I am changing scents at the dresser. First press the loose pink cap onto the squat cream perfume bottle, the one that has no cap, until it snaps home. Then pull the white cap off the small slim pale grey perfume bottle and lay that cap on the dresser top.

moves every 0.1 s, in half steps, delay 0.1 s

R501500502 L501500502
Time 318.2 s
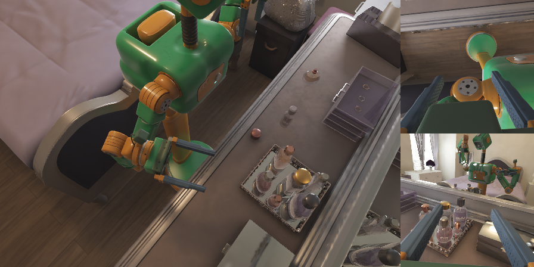C563 R506638298596508474474501403080e448682325 L539631413500600499437499423080e536597457

L501500502500498500500
L505502502496492500500
L515504499489482501500
L526508498483468502500
L535510498478456505500
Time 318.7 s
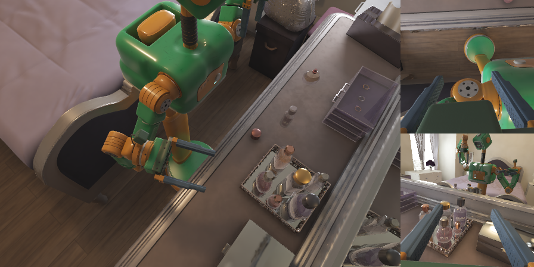C563 R506638298596508474474502403080e448682325 L541631413500600496442497419080e536599459

L544514498472446507500
L554518495470438511500
L561524492468432516500e516550537
L565530487467428523500
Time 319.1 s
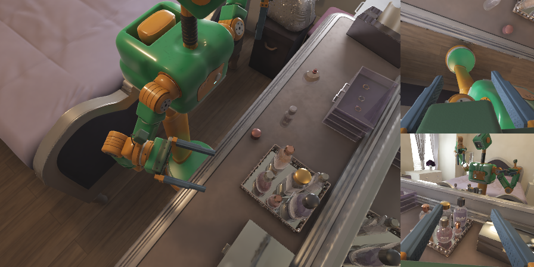C563 R507638299596508474474502403080e448682325 L550634412499597476477477405080e540606466

L563538479465426529500
L562544467468430534500e540572522
L555548454471434539500e549572509
L545552439475440544500e555572497
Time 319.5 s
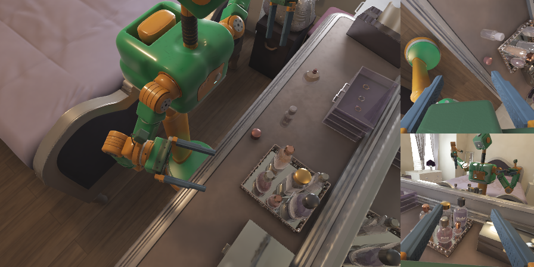C563 R507638299596508474474501403080e448682325 L564642408497588452533455417080e546620472

L534552425480448544500e559566484
L516550411486456543500e562554471
L498546403491464540500e561544460
L481542400496470536500e558536451
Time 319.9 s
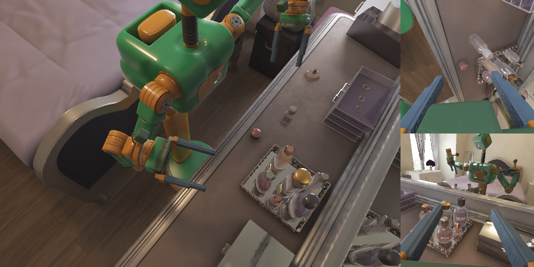C563 R507638299596508474474501403080e448682325 L571653393491577437575464444080e559634469

Re501500502 L467536403498476532500e553520446
L455532411500482527500e545506442
Re499500498 L447530421504486521500e540494442
L444528434506488517500e533488445
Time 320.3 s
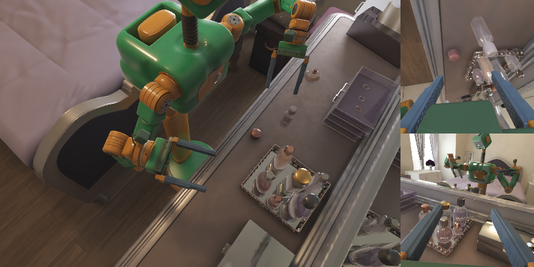C563 R507638298596508474474502404080e448682326 L566662372483573434590484459080e571639457

L448528450506490512500e525484447
L452526462507494510500e519478457
L458524474505496506500e512480462
L465520484504496504500e508482471
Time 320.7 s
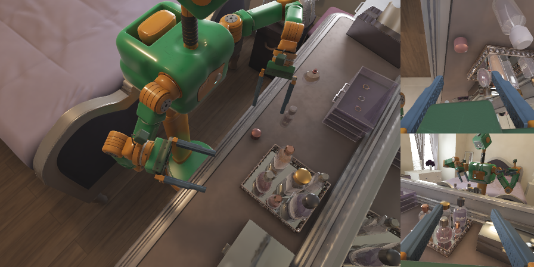C563 R507638298596508474474502404080e448682325 L554668359479575438594497465080e578635444

L475516490504496503500e504484478
L484510495504498503500e504490485
L490504498e502496490
L496502502
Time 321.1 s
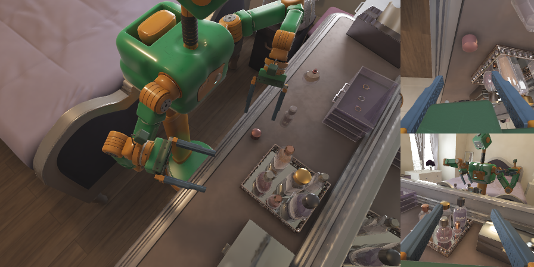C563 R507638298596508474474502404080e448682325 L549671357479577440594500467080e579632440

hold
hold
hold
hold
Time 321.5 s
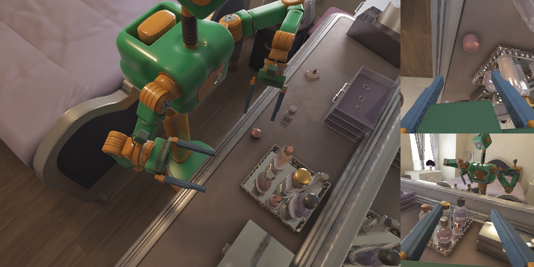C563 R507638298596508474474502403080e448682325 L549672357478577440594500467080e579633440

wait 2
L498498505
hold
L499500503
hold
L500502500500500500476
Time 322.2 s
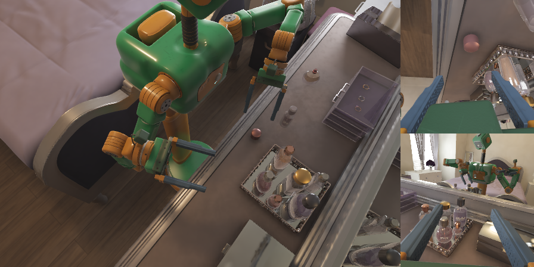C563 R507638298596508474474502403080e448682325 L549672357479577440594500467080e579633441

L504514500
L512532496
L512556489
L506576481500498500500
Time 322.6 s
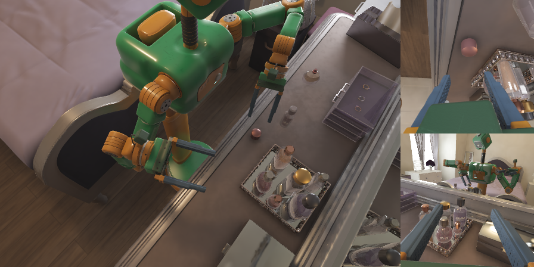C563 R507638298596508474474502403080e448682325 L550676356478577440594500467056e579634440

L498580479
L494572479
L494552483
L495534489
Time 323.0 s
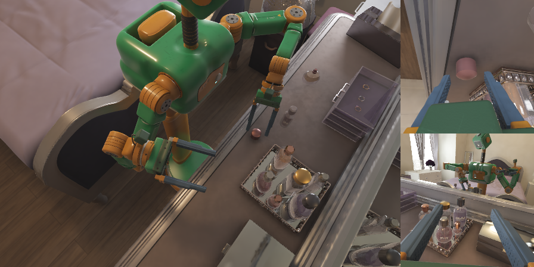C563 R507638298596508474474502404080e448682325 L550693351478577440594501467056e580641435

L496516496
hold
L499500503
hold
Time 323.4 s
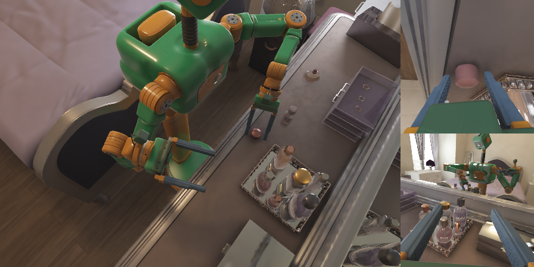C563 R507638298596508474474502403080e448682325 L550696350479577440595500467056e581644433

L499500503498500501460
L499500503498500501460
L499500503500500500460
L499500503499500498465
L499496503
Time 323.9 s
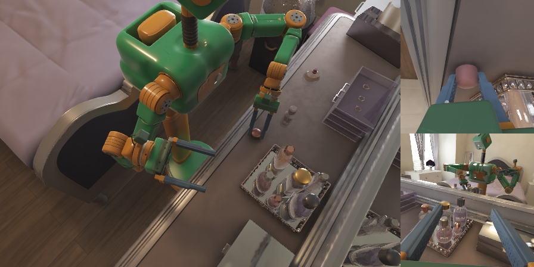C563 R507638298596508474474502403080e448682325 L550696350479577439595501467034e581644433

L499480503500498500500e502480499
L502456504500494500500e499470503
L508430512500490500500
L517414525500486500500
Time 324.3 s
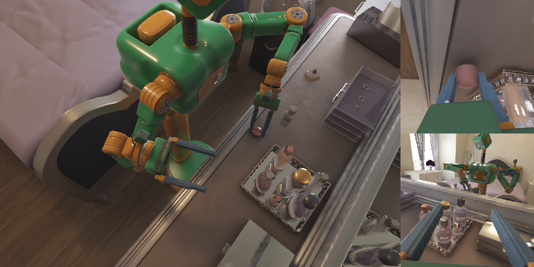C563 R507638298596508474474502403080e448682325 L550691350480576439595500469034e581641434

L535432552500484500500
L550462578500486500500
L560482593501486502500
L564490595501486502500
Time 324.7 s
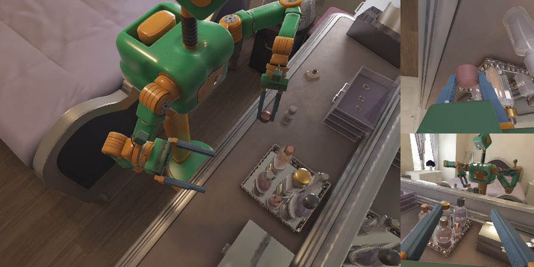C563 R507638298596507474474502403080e448682325 L557677360487576437598500480034e577636447

L566494595503486501500
L567494592503486501500
L571494587502486499500
L577494582502484499500
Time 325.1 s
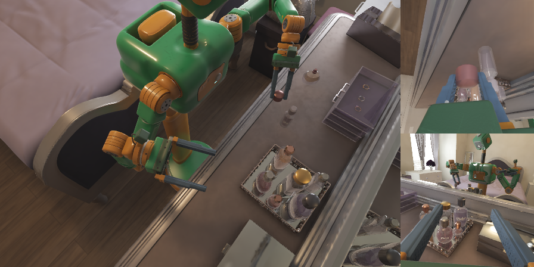C563 R507638299596508474474502403080e448682325 L571675379493576435600501490034e563640466

L585492576502482499500
R498500501 L590494571502482499500
L593494569502480499500
L594494567504480498500
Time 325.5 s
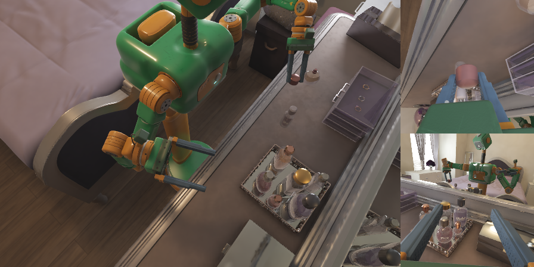C563 R507638299596508474474502403080e448682325 L589673396500576434600501502034e556641471

L591494564504480498500
L584498561502482499500
L562508547502486499500
L537516528503490496500
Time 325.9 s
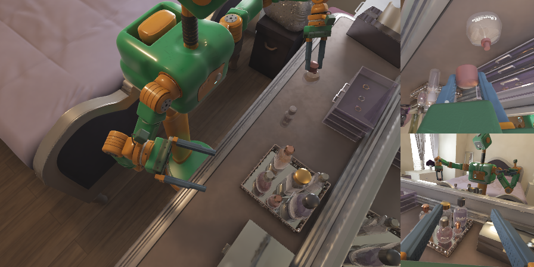C563 R507638299596508474474502403080e448682325 L608672409508576435599501515034e559641470

L516514514
L503506505
L498502501500500500500
hold
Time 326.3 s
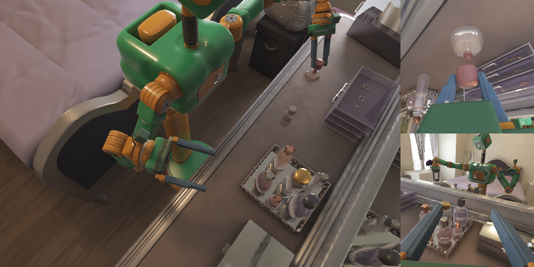C563 R507638299596508474474501403080e448682325 L613674413512576437598500519034e560640469

hold
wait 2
L496498500
L495498498
hold
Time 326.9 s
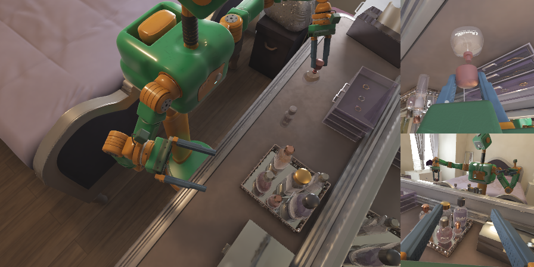C563 R507638299596508474474501403080e448682325 L613675413512576437598500519034e560640469

hold
hold
L503508501
L506516504
L504514503
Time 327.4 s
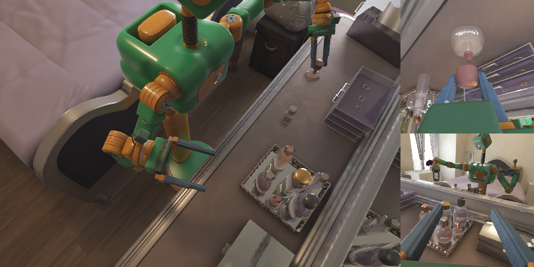C563 R507638299596508474474501403080e448682325 L613675413512576437598500519034e560640469

L501508502
L498506501
L497508499
L496508500
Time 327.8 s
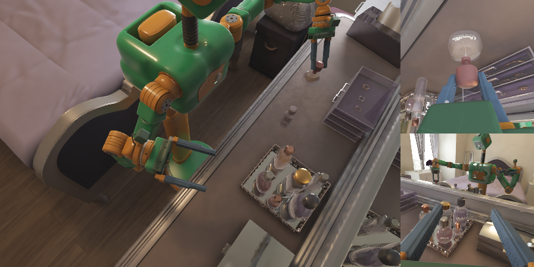C563 R507638299596508474474501403080e448682325 L614678413512576437598500519034e560641469

L496506502
L498502501
hold
hold
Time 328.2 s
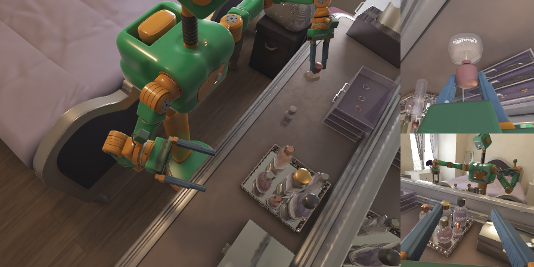C563 R507638299596508474474501403080e448682325 L614679413512576437598500519034e560641469

R516500510499494503474 L497504499
R537500524500486504500 L497510499
R562500538500476509500 L498512501
R581500549499468512500 L498512501
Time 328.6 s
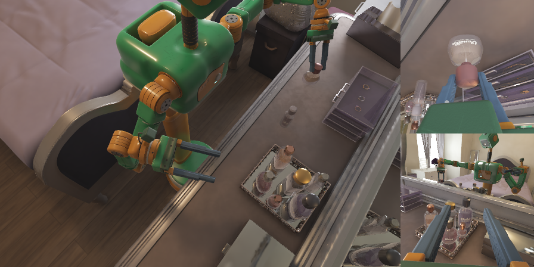C563 R512638302598510481480501402054e448681324 L614680413512576437598500519034e560641469

R590500558499466512500 L498514501
R592500563500468513500
R590502567500470513500 L498510501
R584504569500474513500e512420449 L496504502
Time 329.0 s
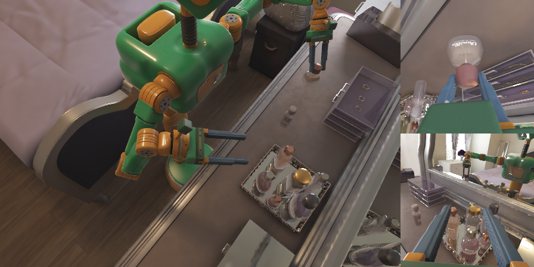C563 R532637314598521503503500400054e447671314 L614681413513576436598499519034e559641469

R572504567499480512500e527422455 L496498502
R560502561499488512500e556444460 L496494502
R555504564499490512500e591474467 L496492502
R557510577497488513500 L496492500
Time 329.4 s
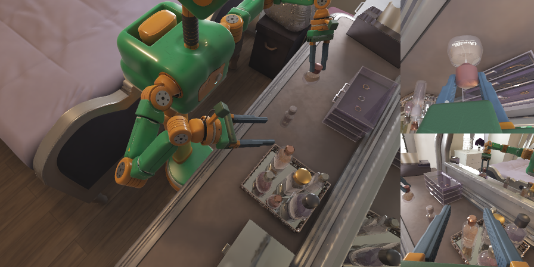C563 R547639327594530515515500401054e454656304 L614680413512577437598500519034e560641469

R555522587498488514500
R548534590497490517500
R537546591497492517500
R525556590497494517500
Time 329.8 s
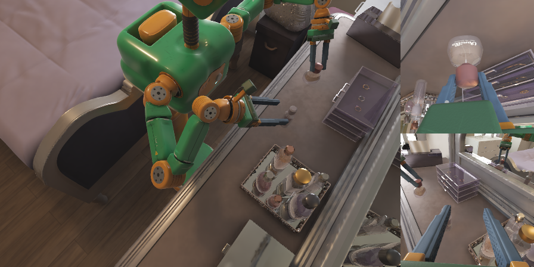C563 R559645345588542520523500403054e479652302 L614680413512577437598500519034e560641469

R519568582497494517500
R517580570496498518500
R520592553496502520500
R522600531496504520500
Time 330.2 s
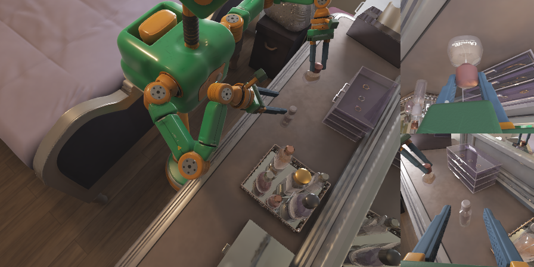C563 R565660362582554520524500403054e496654309 L614680413512577437598500519034e559641469

R521596514497506517500
R514576502497508513500
R505552497498506510500 L496498500
R501524497
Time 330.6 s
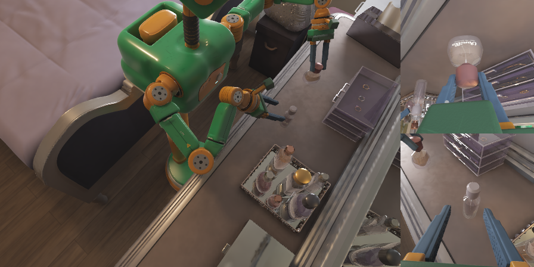C563 R570678364576563515519500402054e500661315 L614680413512576437598500519034e560641469

R497506499
hold
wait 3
R495498498
R493498499
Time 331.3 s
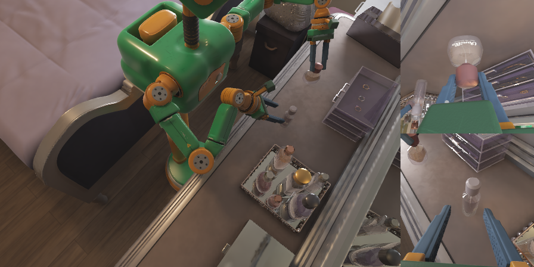C563 R570680364575564514519500402054e500663315 L614680413512576437598500519034e560641469

hold
hold
R506510499 L496502500
R518522500 L496504500
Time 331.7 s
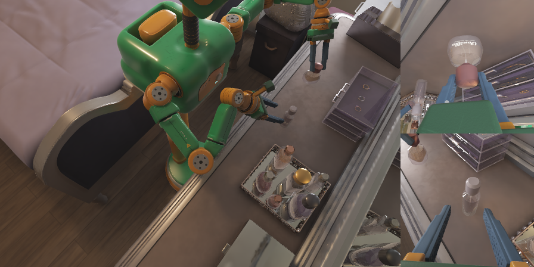C563 R570680364575564514519500402054e500662315 L614680413512576437598500519034e560641469

R531534500
R540542500 L497500499
R541542502
R536536504
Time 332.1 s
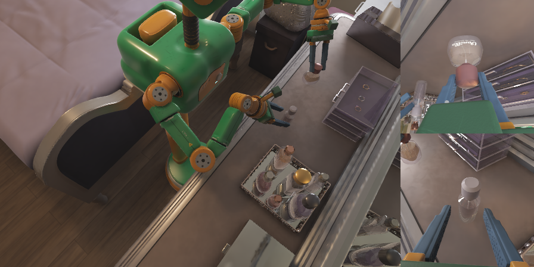C563 R577688364575565514519500402054e501665317 L614681413512576437598500519034e559641469

R527526504
R516516505
R505508502
hold
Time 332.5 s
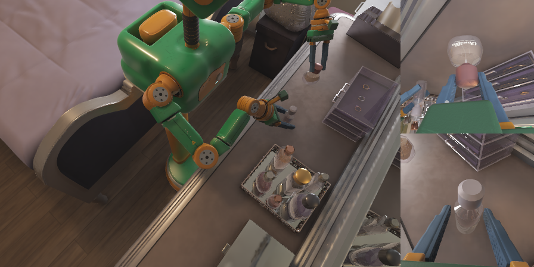C563 R583693365575565514519500402054e503668321 L614681413512576437598500519034e559641469

hold
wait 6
R497498499500502500460 L495498498500500500522
R497500499500502500460
R497500499502500499460 L496498500
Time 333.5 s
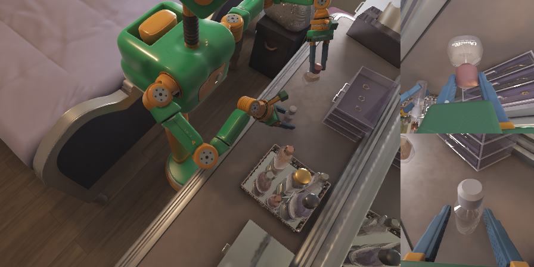C563 R583693365575565514518500402048e503668321 L614681413512576437598500519042e559641469

R496500500502500499490
R496500500500500500490 L496488506
R498500501500500500490 L492470515
L479446511500502500500
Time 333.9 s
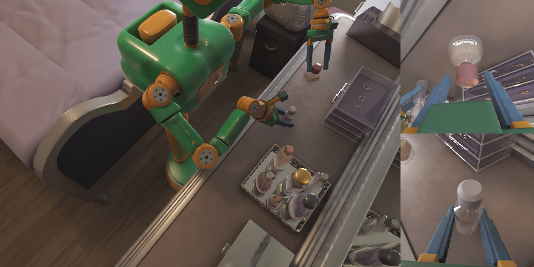C563 R583693365575564514518500402035e503668321 L614680414512576437598500519056e559641469

L462426495497504499500
L447420471497506499500
L439424450496508500500
L435436434496510500500
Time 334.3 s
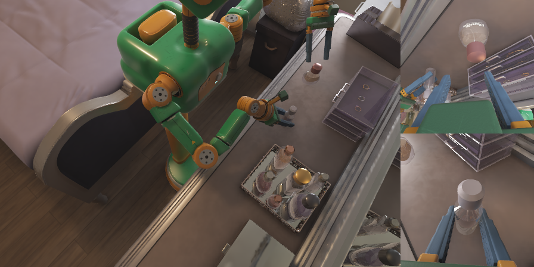C563 R583693365575564514518500402035e503668321 L607666413511576436599500517056e558640470

L434452422496512500500
L434478414494512501500
L438508408494510501500
L440528407494510501500
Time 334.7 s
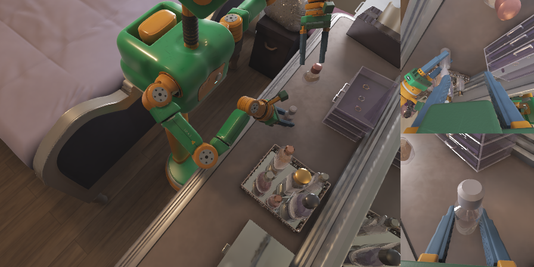C563 R583693365575564514518501402035e503668321 L593656395506574433600500509056e562639467

L442536408494510501500
L448532419494510501500
L459526436494508501500
L471516461
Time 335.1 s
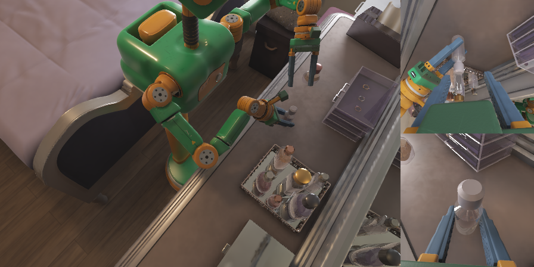C563 R583693365575564514518501402035e503668321 L584662378503572431600500504056e566639464

L485506483
hold
hold
hold
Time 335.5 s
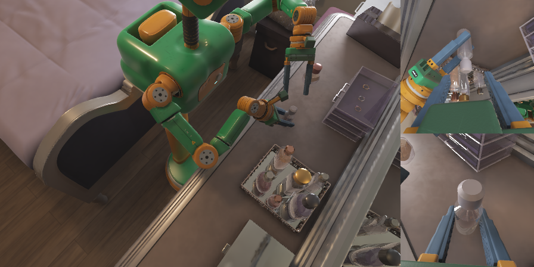C563 R583693365575564514518500402035e503668321 L580665373501571429600501502056e568639462

L496500497
L495506491499500498490
L494516479
L495526467
L494536458
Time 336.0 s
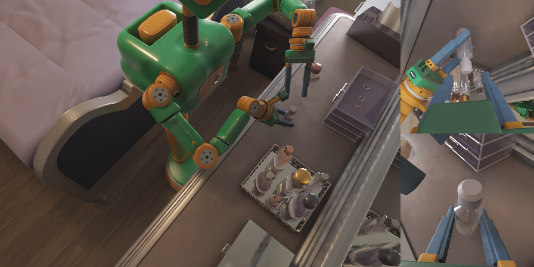C563 R583693365575564514518500402035e503668321 L580666371501571429600500502046e569639461

Re501502502 L495538460e520502472
Re503494496 L496530470
L496516484
hold
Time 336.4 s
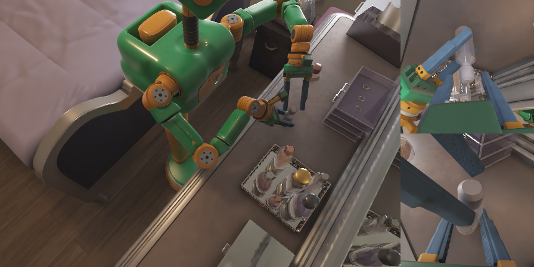C563 R583693365575564514518501402035e503668321 L580674363501571429600500502046e573640455

hold
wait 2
L497500499
L499500498
hold
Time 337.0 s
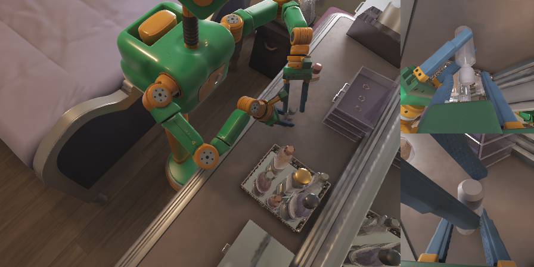C563 R583693365575564514518500402035e503667321 L580674363501571429600500502046e573640455

L498500501
hold
hold
L496500500500500500460
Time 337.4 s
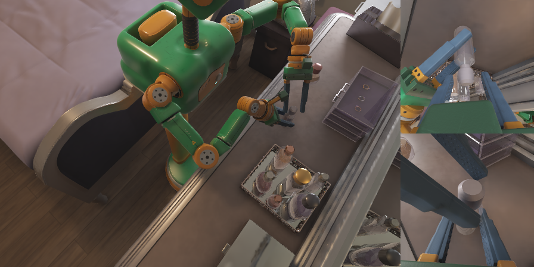C563 R583693365575564514518500402035e503667321 L580674363501571429600500502046e573640455

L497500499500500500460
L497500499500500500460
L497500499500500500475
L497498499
